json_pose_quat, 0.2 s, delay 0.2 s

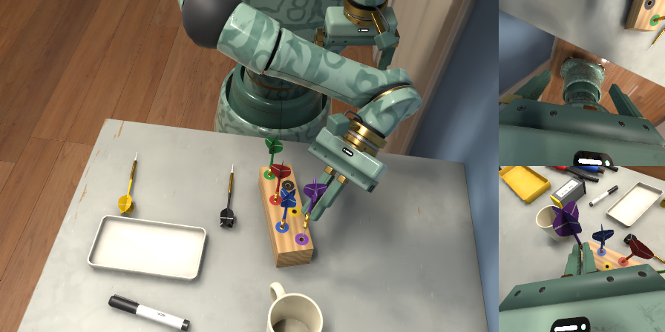R 611 -15 134, 55 -55 -63, -71 -70 0, 6. L 340 78 181, 0 0 -100, 0 -100 0, 110. Camera 1040 -156 818, -60 5 -80, 5 100 3
{"right": {"position": [0.611, -0.015, 0.134], "rotation": [0.165, 0.834, -0.347, 0.395], "gripper": 0.006}, "left": {"position": [0.340, 0.078, 0.181], "rotation": [0.000, 1.000, 0.000, -0.001], "gripper": 0.110}}

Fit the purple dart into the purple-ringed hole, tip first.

{"right": {"position": [0.611, -0.019, 0.104], "gripper": 0.000}}
